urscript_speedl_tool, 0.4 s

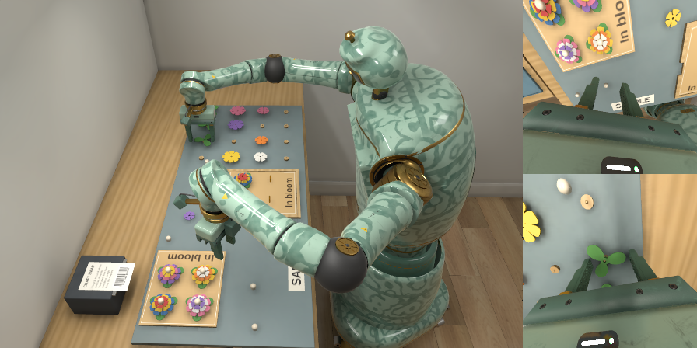R -226 892 1136, 0 100 1, -100 0 4, 66. L -104 784 592, 3 100 1, 51 -3 86, 39. Base. Camera 924, -2 68 73, 100 2 0

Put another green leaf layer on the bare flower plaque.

speedl(in_tool([-0.002, 0.000, -0.001, -0.01, 0.01, 0.00]), a=5) # right
rq_move(136) # right
speedl(in_tool([0.000, 0.000, 0.000, 0.00, 0.00, 0.00]), a=5) # left
rq_move(166) # left
set_base([0.000, 0.000, 0.000])
